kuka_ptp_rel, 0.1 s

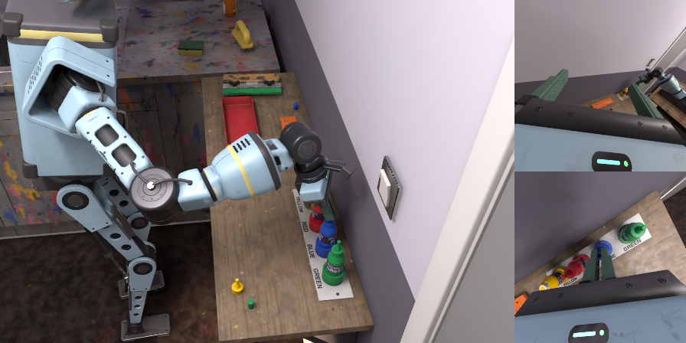R joints 63 64 -38 82 -121 86 35, 530 -561 1041, 34 -18 -93, -46 -89 0, 6. L joints 85 75 -55 126 91 -25 -165, 472 210 1313, 68 -73 -11, -72 -68 13, 110. Torso joints 505. Base. Camera 178 -1293 1898, 18 72 -68, 97 -24 0

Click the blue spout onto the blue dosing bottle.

R: PTP_REL {A1 -0.30, A2 -0.05, A3 -0.06, A4 -0.11, A5 -0.07, A6 -0.38, A7 0.02}
R: GRIP(0.0)
